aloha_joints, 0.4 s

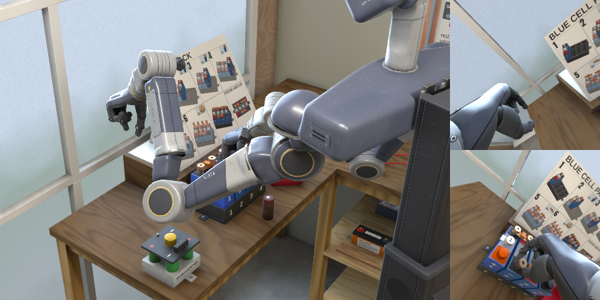R joints -7 34 -43 95 3 -89 35, 475 60 148, 0 0 -100, 96 28 0, 0, tips 4 37 124, 28 58 125, 7 45 70, -10 42 62, -22 41 56. L joints 45 63 -38 96 33 -105 24, 546 334 324, 0 0 -100, -97 -26 0, 14, tips 15 -26 125, 15 -67 125, 6 -44 74, -10 -40 66, -22 -39 59. Torso joints 632. Base. Camera -666 954 1085, 68 -51 -52, -60 -80 1
[0.788, 1.099, -0.669, 1.669, 0.580, -1.833, 0.426, 0.14, 0.015, -0.026, 0.125, 0.015, -0.067, 0.125, 0.006, -0.044, 0.074, -0.010, -0.040, 0.066, -0.022, -0.039, 0.059, -0.114, 0.595, -0.744, 1.656, 0.049, -1.553, 0.611, 0.00, 0.004, 0.037, 0.124, 0.028, 0.058, 0.125, 0.007, 0.045, 0.070, -0.010, 0.042, 0.062, -0.022, 0.041, 0.056, 0.632, 0.000, 0.000, 0.000]

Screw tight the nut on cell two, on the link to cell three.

[0.788, 1.099, -0.669, 1.669, 0.580, -1.833, 0.426, 0.14, 0.016, -0.026, 0.125, 0.015, -0.067, 0.125, 0.006, -0.044, 0.074, -0.010, -0.040, 0.066, -0.021, -0.039, 0.059, -0.114, 0.595, -0.744, 1.656, 0.049, -1.553, 0.610, 0.00, 0.015, 0.045, 0.122, 0.021, 0.049, 0.122, 0.007, 0.045, 0.070, -0.010, 0.042, 0.062, -0.021, 0.041, 0.056, 0.632, 0.000, 0.000, 0.000]
